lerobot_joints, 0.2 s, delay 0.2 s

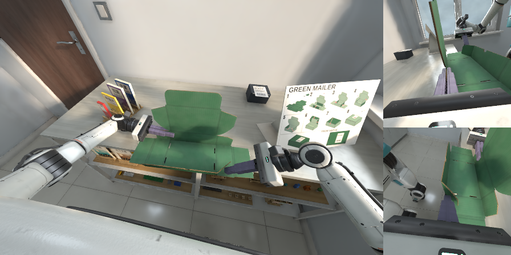R joints 16 41 -27 115 81 -78 126, 369 -87 831, -2 70 -71, 100 5 3, 0. L joints 37 40 -45 52 139 -83 72, 501 180 832, 4 -99 -16, -100 -4 1, 2. Torso joints 349. Base. Head 11 49. Camera 147 15 1315, 64 13 -75, 19 -98 0
{"right_j1.pos": 15.9, "right_j2.pos": 40.6, "right_j3.pos": -26.9, "right_j4.pos": 115.3, "right_j5.pos": 80.5, "right_j6.pos": -78.2, "right_j7.pos": 125.7, "right_grip.pos": 0, "left_j1.pos": 37.0, "left_j2.pos": 39.6, "left_j3.pos": -44.9, "left_j4.pos": 51.8, "left_j5.pos": 138.9, "left_j6.pos": -82.8, "left_j7.pos": 72.0, "left_grip.pos": 2, "t1.pos": 349.0, "forward.pos": 0.0, "left.pos": 0.0, "turn_left.pos": 0.0, "pan.pos": 11.1, "tilt.pos": 49.0}

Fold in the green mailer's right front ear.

{"right_j1.pos": 25.8, "right_j2.pos": 32.0, "right_j3.pos": -36.1, "right_j4.pos": 117.7, "right_j5.pos": 67.3, "right_j6.pos": -82.7, "right_j7.pos": 138.6, "right_grip.pos": 0, "left_j1.pos": 37.5, "left_j2.pos": 39.3, "left_j3.pos": -45.3, "left_j4.pos": 51.0, "left_j5.pos": 138.2, "left_j6.pos": -83.4, "left_j7.pos": 71.7, "left_grip.pos": 0, "t1.pos": 348.9, "forward.pos": 0.1, "left.pos": 0.0, "turn_left.pos": 0.0, "pan.pos": 11.1, "tilt.pos": 49.0}
